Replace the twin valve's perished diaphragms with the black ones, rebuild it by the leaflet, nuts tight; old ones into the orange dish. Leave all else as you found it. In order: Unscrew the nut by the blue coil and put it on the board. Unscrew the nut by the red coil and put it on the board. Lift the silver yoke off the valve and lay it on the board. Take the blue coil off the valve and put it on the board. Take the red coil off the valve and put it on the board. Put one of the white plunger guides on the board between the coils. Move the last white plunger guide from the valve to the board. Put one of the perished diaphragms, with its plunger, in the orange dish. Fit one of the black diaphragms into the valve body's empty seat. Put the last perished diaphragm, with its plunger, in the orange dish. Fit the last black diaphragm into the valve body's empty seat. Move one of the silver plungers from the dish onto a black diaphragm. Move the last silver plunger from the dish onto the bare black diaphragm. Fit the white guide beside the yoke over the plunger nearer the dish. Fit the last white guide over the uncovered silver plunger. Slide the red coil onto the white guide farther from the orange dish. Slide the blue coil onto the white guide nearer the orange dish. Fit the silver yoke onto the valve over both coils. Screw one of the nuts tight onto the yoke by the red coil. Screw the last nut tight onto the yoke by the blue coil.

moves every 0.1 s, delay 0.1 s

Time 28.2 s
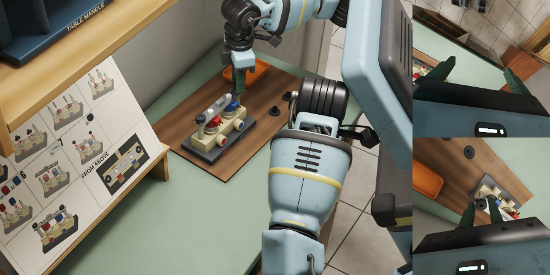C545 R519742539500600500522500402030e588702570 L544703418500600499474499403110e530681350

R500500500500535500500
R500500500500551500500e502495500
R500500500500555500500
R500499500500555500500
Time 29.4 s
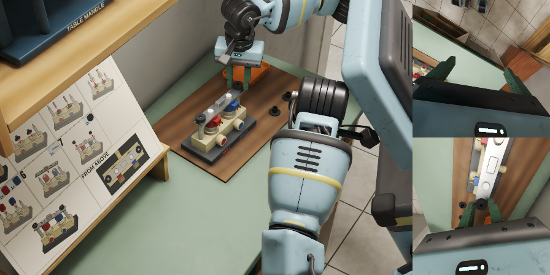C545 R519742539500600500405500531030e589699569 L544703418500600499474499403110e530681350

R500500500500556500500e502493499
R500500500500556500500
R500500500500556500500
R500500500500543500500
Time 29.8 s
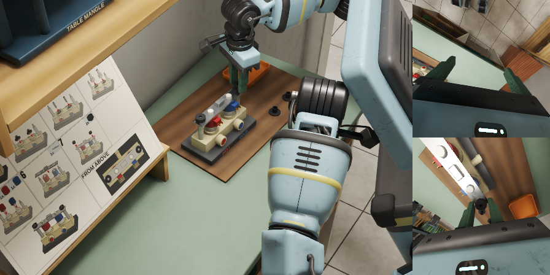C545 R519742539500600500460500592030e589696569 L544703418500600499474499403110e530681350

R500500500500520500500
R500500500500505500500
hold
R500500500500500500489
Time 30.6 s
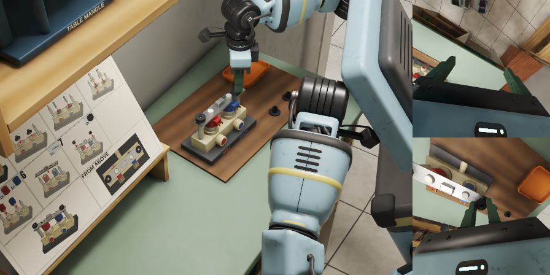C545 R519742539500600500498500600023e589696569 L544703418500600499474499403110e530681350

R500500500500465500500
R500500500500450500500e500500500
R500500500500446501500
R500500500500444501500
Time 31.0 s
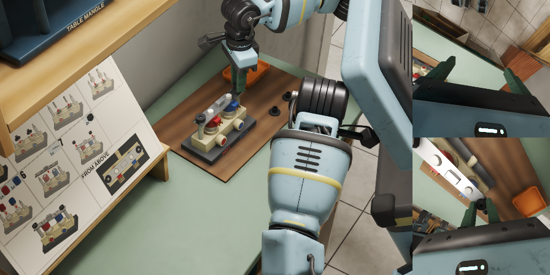C545 R519742539500600500447500585023e589697569 L544703418500600499474499403110e530681350

R500500500500444500500
R500500500500444500500
R500500500500444501500e499501500
R500500500500444500500
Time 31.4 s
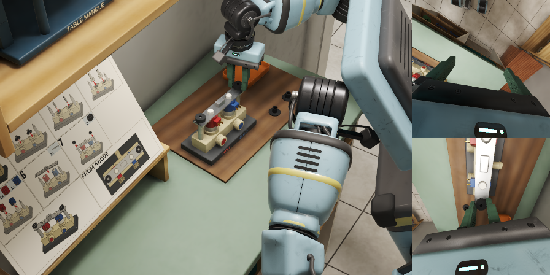C545 R519742539500600500404500528023e589699569 L544703418500600499474499403110e530681350

R500500500500444500500
R500500500500445500500
R500500500500444500500
R500500500500444501500e499501500
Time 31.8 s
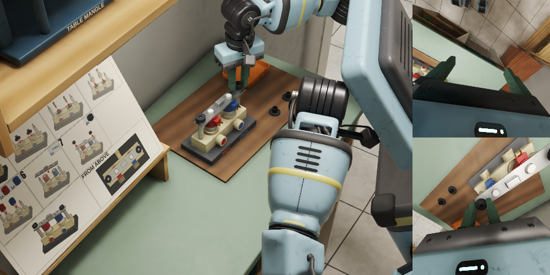C545 R519742539500600500415500447023e588701569 L544703418500600499474499403110e530681350

R500500500500444501500
R500500500500445500500
R500500500500444500500
R500500500500456500500e500501500
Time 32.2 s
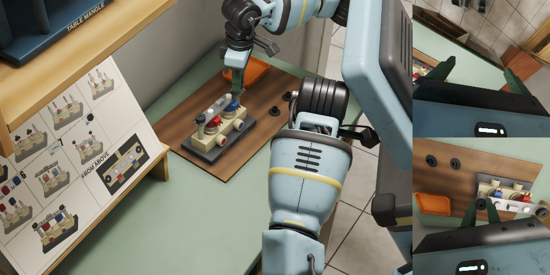C545 R519742539500600500482500402023e588702570 L544703418500600499474499403110e530681350

R500500500500479500500
hold
hold
hold
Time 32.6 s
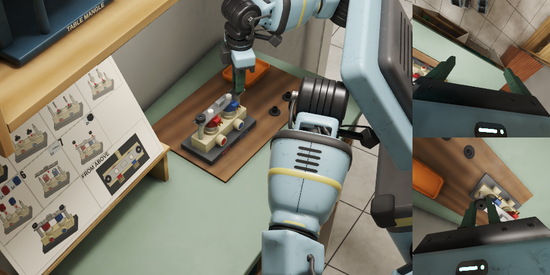C545 R519742539500600500522500402023e588702570 L544703418500600499474499403110e530681350

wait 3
R500501500
hold
hold
R500501500500500500510
R500501500500500500506
hold
hold
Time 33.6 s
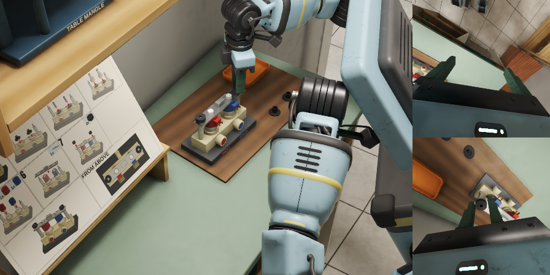C545 R519743539500600500522500402029e588702570 L544703418500600499474499403110e530681351

R500500500500512500500
R500500500500535500500
R500500500500550500500
R500500500500555500500e502495500
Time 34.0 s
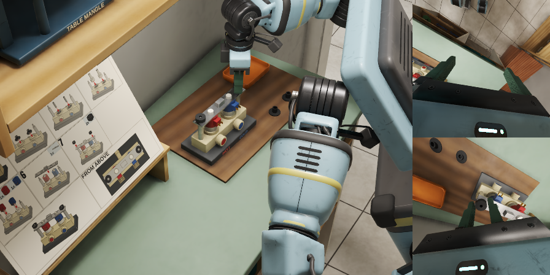C545 R519743539500600500488500401029e588702570 L544703418500600499474499403110e530681350

R500500500500555500500
R500499500500556500500
R500500500500556500500
R500500500499556500500e502495500
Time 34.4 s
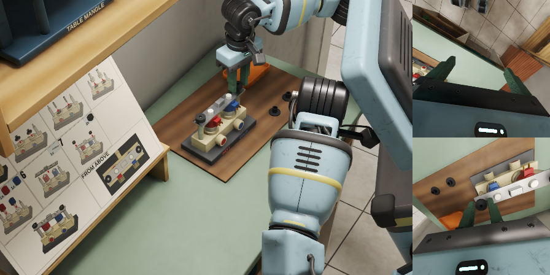C545 R519743539500600500418500442029e588701570 L544703418500600499474499403110e530681350

R500500500499555500500
R500500500500556500500
R500501500500556500500
R500500500500555500500e501494499
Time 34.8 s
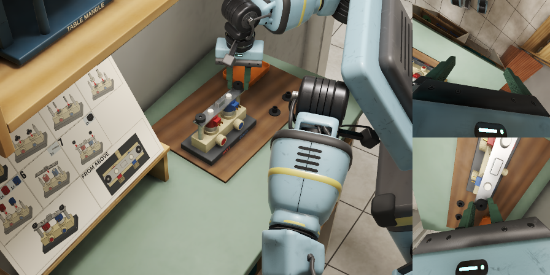C545 R519743539500600500402500522029e589699569 L544703418500600499474499403110e530681350

R500500500500555500500
R500500500500556500500
R500501500500544500500
R500500500500521500500
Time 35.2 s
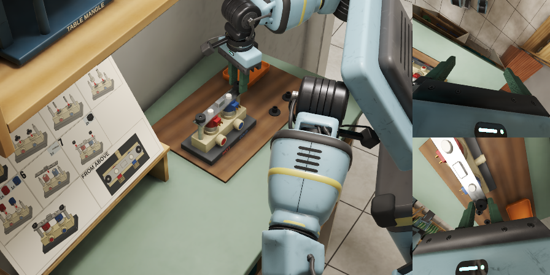C545 R519743539500600500449500586029e589698569 L544703417500600499474499403110e530681350

hold
hold
R500500500500500500490
hold
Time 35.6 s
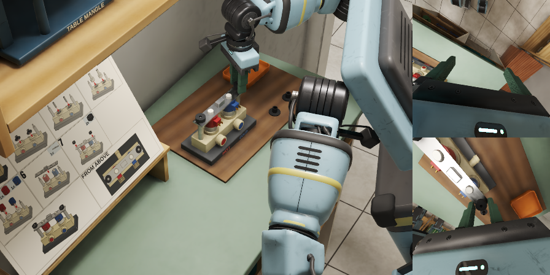C545 R519743539500600500458500591029e589698569 L544703418500600499474499403110e530681350

hold
hold
R500500500500487500495
R500500500500465500500e500500500
R500500500500450500500
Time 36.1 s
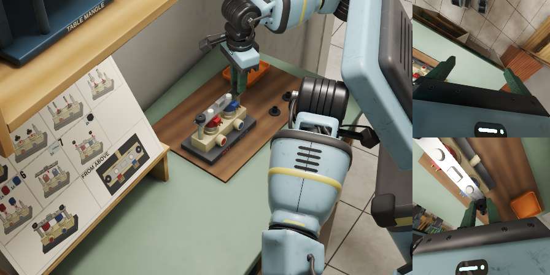C545 R519743539500600500451500587024e589698569 L544703418500600499474499403110e530681350

R500500500500445500500
R500500500500444500500
R500500500500444500500e499502500
R500500500500445500500
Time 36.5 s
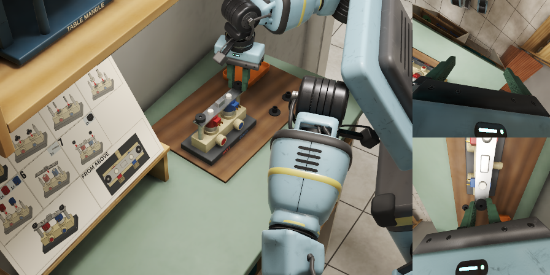C545 R519743539500600500404500527024e589699569 L544703418500600499474499403110e530681350

R500500500500445500500
R500500500500444500500e499503500
R500500500500444500500
R500500500500444500500
